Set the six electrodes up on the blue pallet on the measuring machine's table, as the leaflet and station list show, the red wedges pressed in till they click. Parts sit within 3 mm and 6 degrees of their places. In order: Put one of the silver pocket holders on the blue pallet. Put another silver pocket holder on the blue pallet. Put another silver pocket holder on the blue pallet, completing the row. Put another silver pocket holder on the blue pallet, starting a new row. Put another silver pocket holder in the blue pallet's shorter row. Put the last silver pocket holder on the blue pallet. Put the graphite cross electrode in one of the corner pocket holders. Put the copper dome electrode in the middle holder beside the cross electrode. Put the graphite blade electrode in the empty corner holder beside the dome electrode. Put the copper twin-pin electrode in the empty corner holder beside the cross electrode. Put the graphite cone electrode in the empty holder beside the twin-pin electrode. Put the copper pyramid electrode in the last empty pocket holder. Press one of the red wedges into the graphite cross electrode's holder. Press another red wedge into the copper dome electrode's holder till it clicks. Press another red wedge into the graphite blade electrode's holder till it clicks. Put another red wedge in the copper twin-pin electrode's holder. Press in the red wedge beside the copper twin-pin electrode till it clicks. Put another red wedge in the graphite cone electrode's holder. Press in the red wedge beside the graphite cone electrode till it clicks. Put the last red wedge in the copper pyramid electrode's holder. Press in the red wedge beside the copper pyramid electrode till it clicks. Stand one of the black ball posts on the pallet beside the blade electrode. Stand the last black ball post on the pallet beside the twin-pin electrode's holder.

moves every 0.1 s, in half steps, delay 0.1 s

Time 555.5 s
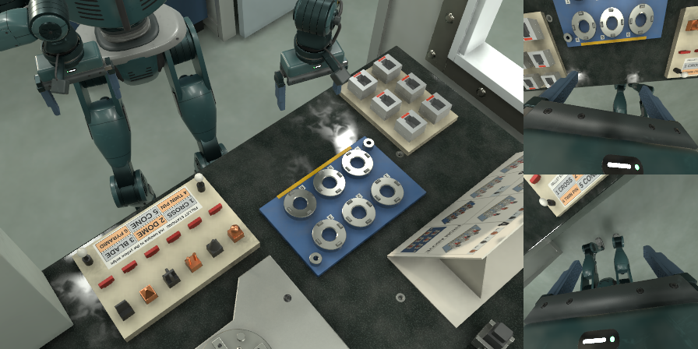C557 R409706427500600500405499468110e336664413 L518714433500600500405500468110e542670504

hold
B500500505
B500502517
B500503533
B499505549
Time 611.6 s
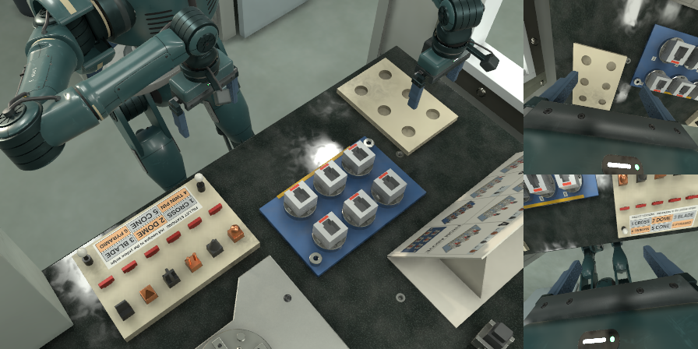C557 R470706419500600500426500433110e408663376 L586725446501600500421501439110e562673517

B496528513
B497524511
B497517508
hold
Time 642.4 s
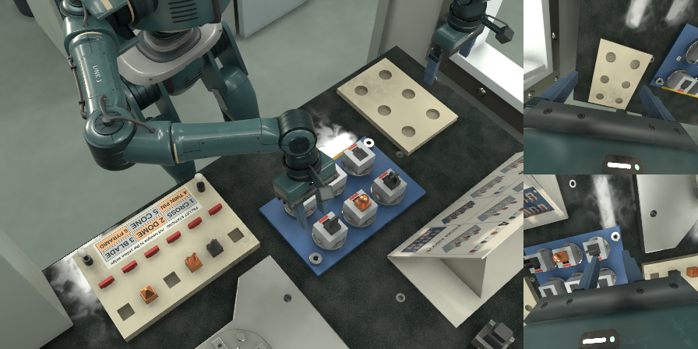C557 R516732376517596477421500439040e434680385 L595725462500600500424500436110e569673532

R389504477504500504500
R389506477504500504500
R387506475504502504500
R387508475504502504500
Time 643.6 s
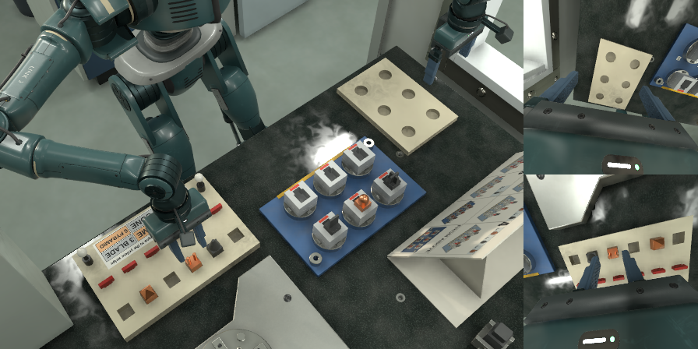C557 R461742363513598483420500439040e380683389 L595725462500600500424500435110e569673532

R502506500
R500504500
hold
hold
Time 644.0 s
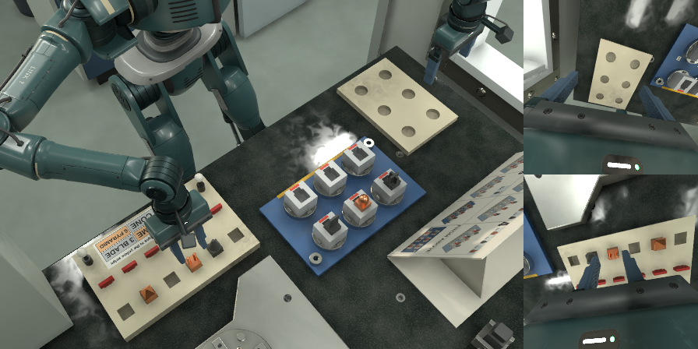C557 R461743363513598483420500440040e380684389 L595725462500600500424500435110e569673532

hold
R498512502
R494524504
R494538504
R496548504
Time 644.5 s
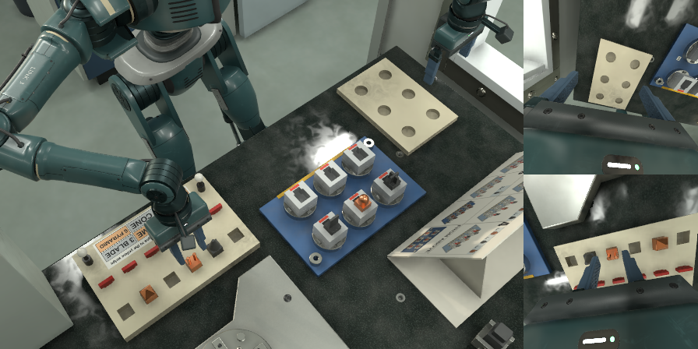C557 R460746364513598483420500440040e380684389 L595725462500600500424500435110e569673532

R498552502
R498548502e506506498
R500536500e506504498
R500524500e506502498
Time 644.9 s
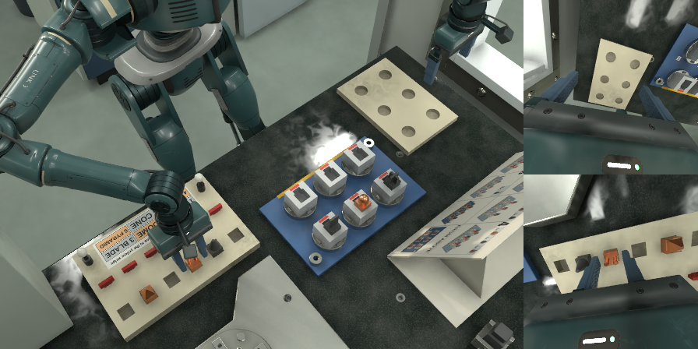C557 R460756364512598483420500440040e380686389 L595725462500600500424500435110e569673532

R500512500
hold
hold
R500500500500500500460
hold
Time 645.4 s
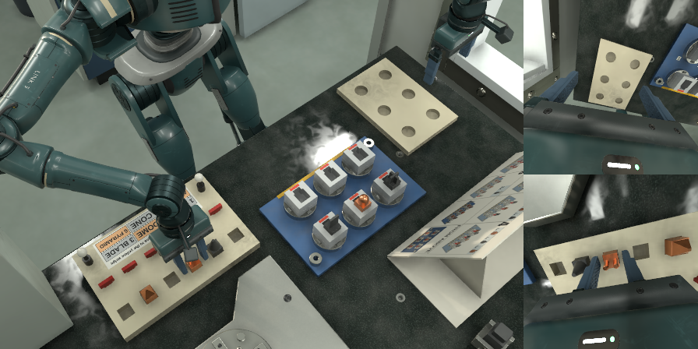C557 R460759364513598483420500440040e381687388 L595725462500600500424500435110e569673532

hold
hold
hold
hold
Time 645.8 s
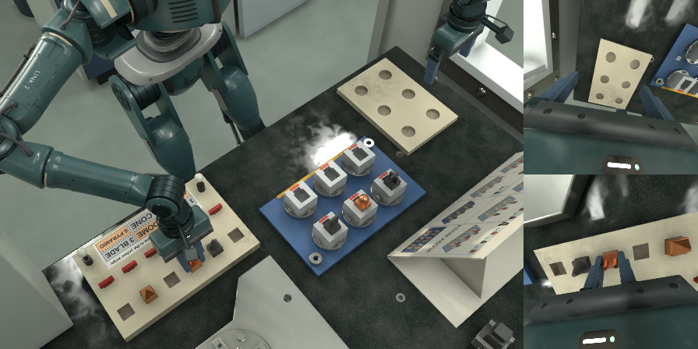C557 R460759364513598483420500440025e381687388 L595725462500600500424500435110e569673532

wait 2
R500480500
R502456500
R506422502
R512404507
